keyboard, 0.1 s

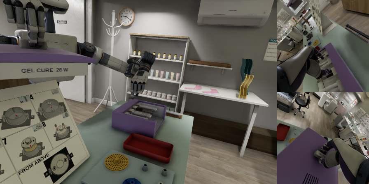R -275 7 432, 0 100 0, 70 0 -71, 12, tips 15 33 124, 22 60 125, 5 60 125, -10 43 56, -22 42 51. L 5 245 800, 0 100 0, 37 0 93, 25, tips 15 -19 124, 15 -74 126, 6 -44 74, -10 -40 66, -21 -39 60. Base. Camera 1199, 3 27 96, 100 -9 0

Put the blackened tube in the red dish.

R> x12 L> d1 f4 w3
